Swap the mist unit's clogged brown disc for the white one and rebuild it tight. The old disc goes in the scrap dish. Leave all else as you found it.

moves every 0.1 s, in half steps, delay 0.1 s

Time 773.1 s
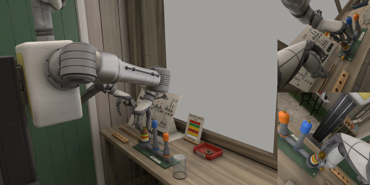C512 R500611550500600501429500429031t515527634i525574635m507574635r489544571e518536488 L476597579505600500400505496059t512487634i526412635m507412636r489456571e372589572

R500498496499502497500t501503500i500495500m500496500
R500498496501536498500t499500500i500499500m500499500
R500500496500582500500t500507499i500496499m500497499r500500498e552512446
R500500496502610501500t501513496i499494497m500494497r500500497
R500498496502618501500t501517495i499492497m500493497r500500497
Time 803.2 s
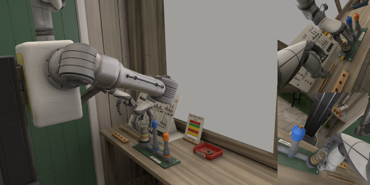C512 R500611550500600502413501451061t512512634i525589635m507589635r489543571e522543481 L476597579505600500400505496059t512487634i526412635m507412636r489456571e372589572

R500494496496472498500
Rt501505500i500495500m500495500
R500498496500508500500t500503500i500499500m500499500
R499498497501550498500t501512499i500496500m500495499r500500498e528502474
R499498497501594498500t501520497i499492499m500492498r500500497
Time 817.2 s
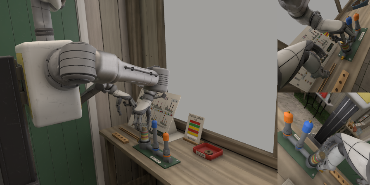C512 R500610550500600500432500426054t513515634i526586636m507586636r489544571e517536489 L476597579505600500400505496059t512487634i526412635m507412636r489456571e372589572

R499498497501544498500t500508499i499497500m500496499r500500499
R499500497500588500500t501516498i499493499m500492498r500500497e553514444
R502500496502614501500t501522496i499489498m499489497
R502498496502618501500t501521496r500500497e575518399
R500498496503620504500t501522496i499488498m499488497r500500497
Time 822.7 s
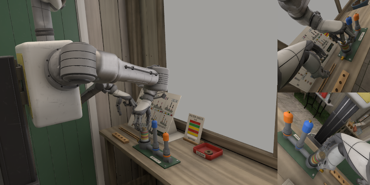C512 R500611550500600500429500429050t513518634i525584635m506584635r489544565e517535489 L476597579505600500400505496059t512487634i526412635m507412636r489456571e372589572

R500498496500612500500t502528494r500501497
R502498496502620501500t502528494m500486497r500501497e576514400
R502498496504622502500t502528494
R500500496504620502500t501528494r500501499e564502394
R500500496504610502500t501528494r500501499
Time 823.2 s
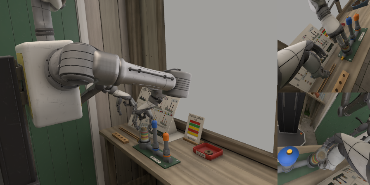C512 R501611550501600499403502525050t513518634i526584635m507584635r489545561e535538467 L476597579505600500400505496059t512487634i526412635m507412636r489456571e372589572

R500500496504600502500t501528494e534504425
R497498496504588502500t501528494e512548431
R497498496504574502500t501528494
R497498496503564499500t501528494
R496498498503560499500t501528494
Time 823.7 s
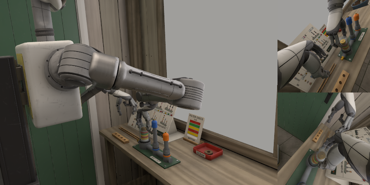C512 R501611550500600499452501588050t513518634i526584635m507584635r489546560e542544448 L476597579505600500400505496059t512487634i526412635m507412636r489456571e372589572

R498498499503560499500t501528494
R498498499503560499500t501528494
R498498499501558498500t501528493
R498498499500560500500t501528493
R498498499501556498500t501528494
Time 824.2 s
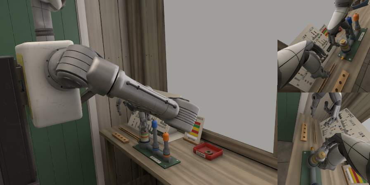C512 R501611550500600500503500600050t513517634i527583635m507584635r489546560e534561442 L476597579505600500400505496059t512487634i526412635m507412636r489456571e372589572

R498498499501542498500t501529494
R498496499501528498500t501529494
R499498497500496500500t502529493
Rt502529493
Rt502529493
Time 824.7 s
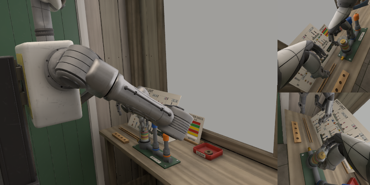C512 R500611550500600500521500598050t513517634i527583635m506583635r489546560e529568443 L476597579505600500400505496059t512487634i526412635m507412636r489456571e372589572

Rt502529494i497487498
Rt502529494
Rt501522496i497490499m501490498
Rt500508499i499497499m500497499
Rt500499500i501500500m500501500
Ri500501500
hold
Rt500500499i499501500m500501500
Rt500498500i500503500m500503500
Rt499494500i499507500m500507500r500499503
Rt499491500i499509500m500509500r500498506
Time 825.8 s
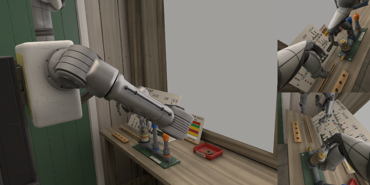C512 R501611550500600500522500598055t513514634i527586635m506586635r489546560e529568443 L476597579505600500400505496059t512487634i526412635m507412636r489456571e372589572

Rt499495500i499506500m500506500r500498508
Rr500498507
Rr500499505
R499496497i499501500m500501500
R499480497r500500502
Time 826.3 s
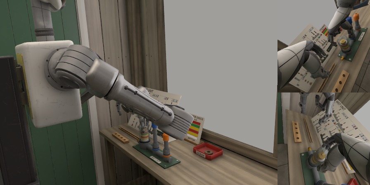C512 R501611550500600500522500598070t512507634i526594636m506594635r489543569e529568443 L476597579505600500400505496059t512487634i526412635m507412636r489456571e372589572

R499462497t500499500i500502500m500502500
R496448498t500498500i500502500
R496440495
R489434492503500499500t500497500i500503500m500503500
R479432484505500498500i500502500m500502500e514478503
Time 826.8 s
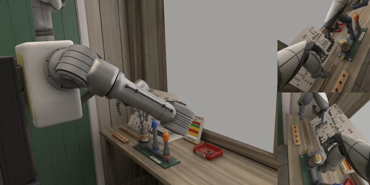C512 R500601550500600500522500598073t511506634i526596636m506596635r489543571e532564445 L476597579505600500400505496059t512487634i526412635m507412636r489456571e372589572

R471434478508500498500t499496500i500503500m500504500e513480500
R468438476511500497500t500498500m500502500
R470450479508500498500t500497500i500503500m500503500
R479462484505500498500
R489480492
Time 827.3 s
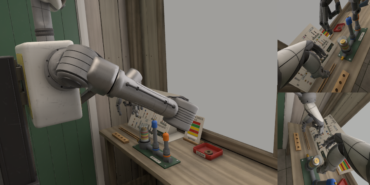C512 R493584545502600508522492597081t511502634i526600636m506600635r489543571e534560445 L476597579505600500400505496059t512487634i526412635m507412636r489456571e372589572

hold
hold
hold
R497498496
hold
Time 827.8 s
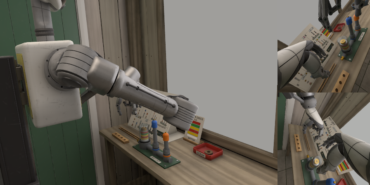C512 R492582545502600509522491597083t510501634i526601636m506601635r489543571e534560446 L476597579505600500400505496059t512487634i526412635m507412636r489456571e372589572

hold
hold
hold
hold
hold
